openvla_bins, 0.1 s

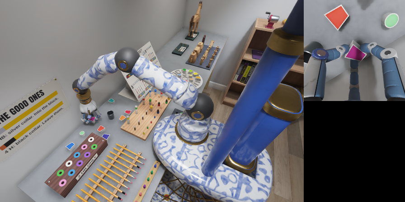R -355 105 975, -2 71 70, -99 -12 9, 26, tips 0 -20 146, 20 10 146, -19 11 146. Base. Camera 822, 2 -71 -70

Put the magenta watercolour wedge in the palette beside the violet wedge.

143 113 126 127 134 134 21 128 128 128 128 128 128 128 128 128 128 128 128
